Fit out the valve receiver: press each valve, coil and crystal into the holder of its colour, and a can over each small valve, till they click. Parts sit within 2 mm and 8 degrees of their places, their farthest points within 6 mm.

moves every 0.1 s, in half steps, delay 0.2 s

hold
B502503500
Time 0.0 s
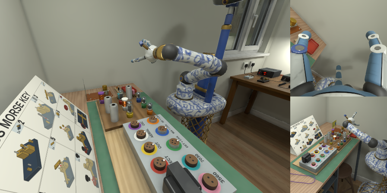C526 R495533465449518584576462553142t500418647i571541647m429541647e600544438

B506509500
B509512500
B506508500
hold
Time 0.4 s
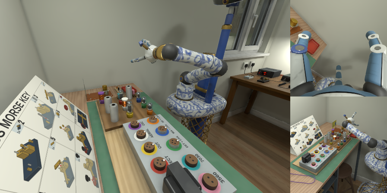C526 R494533460449517584576462553142t500418647i571541647m429541647e599544434

B501501500
hold
B502503500
B503504500
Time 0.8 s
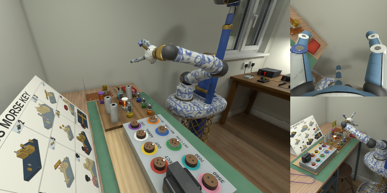C526 R494533459449518584576462553142t500418647i571541647m429541647e599544433

B503504500
B503505500
B504506500
B505506500
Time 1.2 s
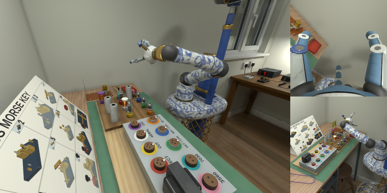C526 R493533457449518584576462553142t500418647i571541647m429541647e598544431

B505506500
B505507500
B506508500
B506508500
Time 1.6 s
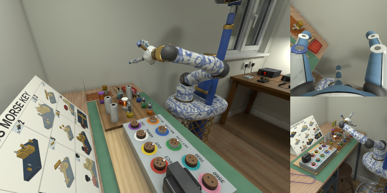C526 R493533454449518584576462553142t500418647i571541647m429541647e597544427

B506508500
B506508500
B506509500
B506509500
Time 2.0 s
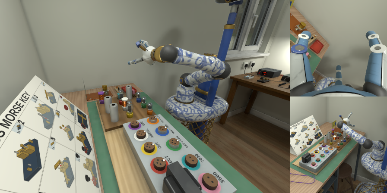C526 R492533450449518584576462553142t500418647i571541647m429541647e596544423

B506509500
B506508500
B506508500
B506508500
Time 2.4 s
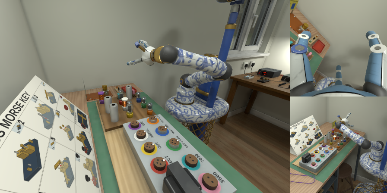C526 R491533445449518584576462553142t500418647i571541647m429541647e595544418

B506507500
B505507500
B505506500
B504506500
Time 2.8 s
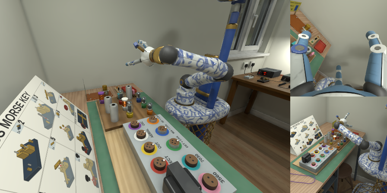C526 R490533441449518584576462553142t500418647i571541647m429541647e595544414

B504505500
B503504500
B503504500
B502503500
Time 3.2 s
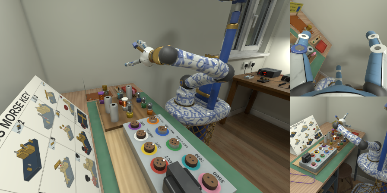C526 R489533438449518584576462553142t500418647i571541647m429541647e594544411

B502502500
hold
hold
B500501500
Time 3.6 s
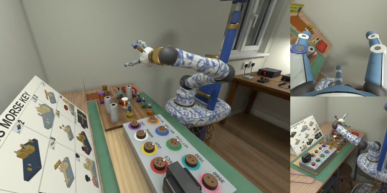C526 R489533437449518584576462553142t500418647i571541647m429541647e593544410

hold
B501502500
B502503500
B503503500
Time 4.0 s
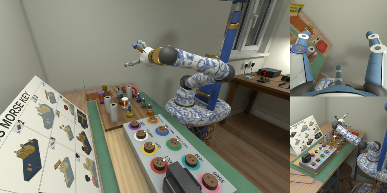C526 R489533436449518584576462553142t500418647i571541647m429541647e594544410

B503503500
B503504500
B503504500
B503504500
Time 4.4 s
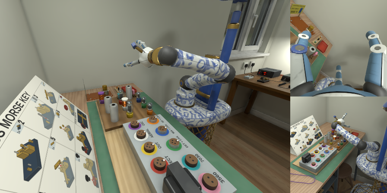C526 R488533435449518584576462553142t500418647i571541647m429541647e593544408

B502504500
B502504500
B502503500
B502502500
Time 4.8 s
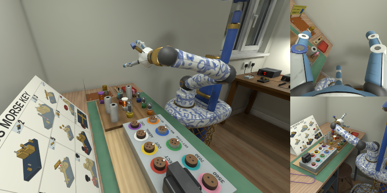C526 R488533432449518584576462553142t500418647i571541647m429541647e593544406

hold
B501501500
hold
hold
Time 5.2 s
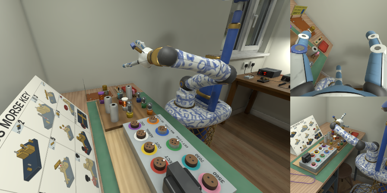C526 R488533432449518584576462553142t500418647i571541647m429541647e592544405

hold
hold
R500494500e500494500
R500478500e500478500
R500462500e500464500
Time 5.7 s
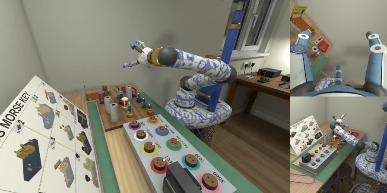C526 R488533431449518584576462553142t500418647i571541647m429541647e592544405

R499454502e500456500
R499456502e500456500
R500462500e501460498
R500478500e503474499
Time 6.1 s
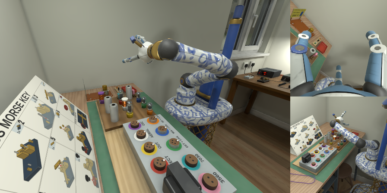C526 R488524431449518584576462553142t500418647i571541647m429541647e592535405

hold
hold
hold
hold
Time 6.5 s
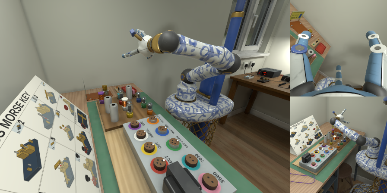C526 R488520431449518584576462553142t500418647i571541647m429541647e593532405

R507498495t500503500i498499500m502499500
R513498489t500508500i493496500m507496500
R512498491t500512500i490494500m510494500
Rt500510500i491495500m509495500
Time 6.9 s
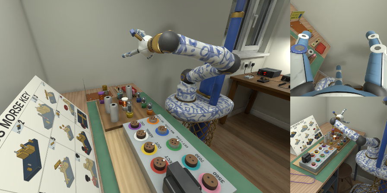C526 R489520431449518584576462553142t500420647i569540647m431540647e593532405

Rt500508500i491495500m509495500
Rt500506500i491495500m509495500
Rt500505500i491495500m509495500
Rt500506500i491495500m509495500
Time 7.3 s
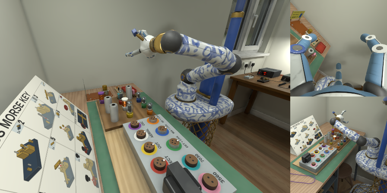C526 R490520430449518584576462553116t500433647i557533647m443533647e594532405

R502496501501500498500t500507500i491495500m509495500
R509490505501500494500t500507500i491494500m509495500
R519484511502500485500t500508500i490494500m510494500
R528476516502500476500t500508500i490494500m510494500
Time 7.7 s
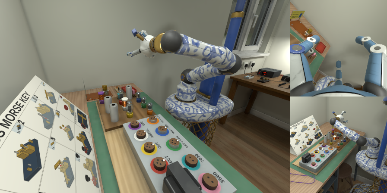C526 R490520430450518585575461553094t500441647i546527647m454527647e594531405

R537468523503500470500t500508500i490494500m510494500e515448538
R543462534506498462500t500508500i489494500m511494500e518438549
R545460542506496453500t500511500i489494500m511494500e516434557
R548458550507496447500t500512499i495497499m505497499e510428568
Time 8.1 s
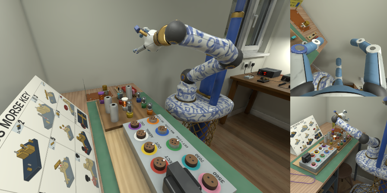C526 R497514434453525585565446552069t500451647i534520647m466520647e598521413

R547460559508494438500t500513499i495497499m505497499e503424580
R542464568507490431500t500509500i499499500m501499500e494422591
R535468573505486427500t500511496i482490493m517490493e484424601
R526478572500480427500t500501500i498499500m501499500e474430611
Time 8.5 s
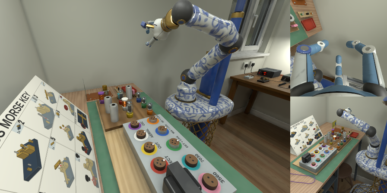C526 R508506445463539584532421552047t500466646i526515646m474515646e599504431

R510494559489474439500t500502500i497499500m503498500e471440612
R492514530474474465500t500518494i483490490m518490490e476456599
R481530496460480493500t500500501i504503501m496502501e488474578
R478536469450488511500t500496502e498484565
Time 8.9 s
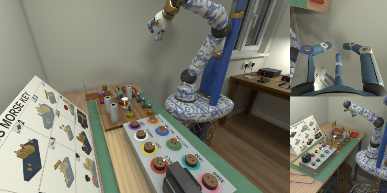C526 R513503459471559575483419557033t500472645i519511645m480511645e594491455

R481536452443494516500e501488556
R482534442438498516500e500492553
R486528435439502511500e497494549
R490524432439506507500e490494545
